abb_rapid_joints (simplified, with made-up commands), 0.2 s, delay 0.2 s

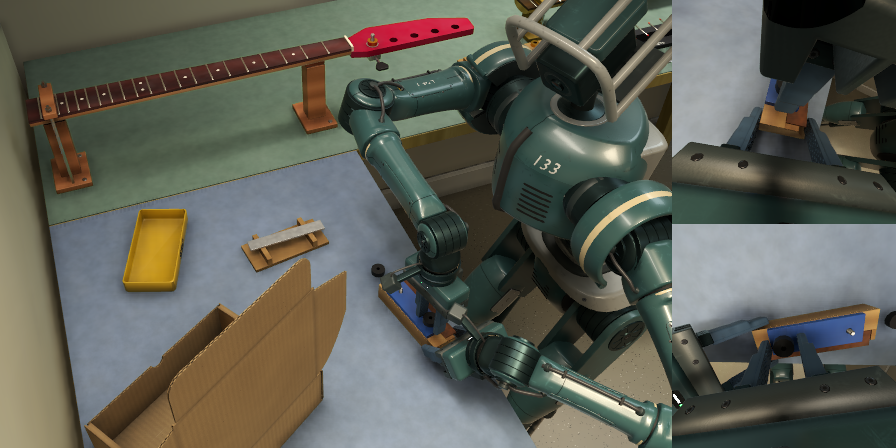R joints 102 -8 -95 88 -78 84 -100, 343 130 59, 0 0 -100, 25 -97 0, 35. L joints 8 69 -17 134 99 -59 -36, 328 160 23, 12 -74 -66, -97 -21 6, 58. Torso joints 381. Base. Camera 772 829 1116, -24 -66 -72, -94 35 -1
T_ROB_R: MoveAbsJ [102.0,-7.6,-95.4,88.4,-77.8,83.7,-100.0], v10, fine, tool0;
T_ROB_R: g_MoveTo 35.3;
T_ROB_L: MoveAbsJ [8.1,69.3,-16.6,133.6,99.0,-59.0,-35.7], v10, fine, tool0;
T_ROB_L: g_MoveTo 57.6;
Set_torso [381.5];
Set_base [0.0,0.0,0.0];

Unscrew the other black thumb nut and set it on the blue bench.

T_ROB_R: MoveAbsJ [104.6,-8.0,-97.7,88.2,-74.9,81.2,-50.0], v60, fine, tool0;
T_ROB_L: MoveAbsJ [7.9,69.4,-16.8,133.7,98.1,-58.8,-35.8], v10, fine, tool0;
T_ROB_L: g_MoveTo 54.3;
Set_base [-0.2,-0.1,0.0];
